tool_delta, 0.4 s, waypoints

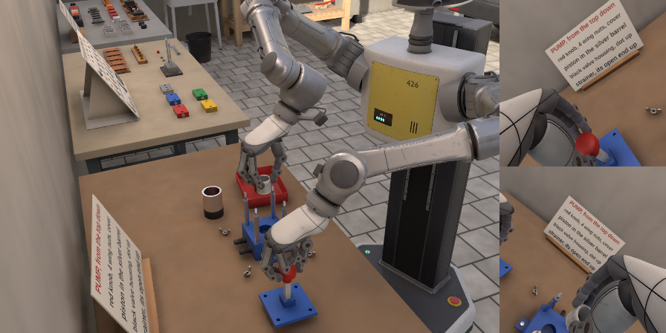R 4 593 948, 0 100 1, -94 0 -35, 21, tips 15 29 134, 25 61 135, 6 72 135, -11 62 132. L 41 664 731, 0 100 0, 94 0 34, 28, tips 15 -27 134, 26 -72 135, 7 -71 135, -11 -47 60. Camera 785, -2 51 86, 100 5 0

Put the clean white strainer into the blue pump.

R505501501499501500485t498514496i499495498m500495499r500496499 L501500499500500500485t498466488i497518494m500516494r500500500
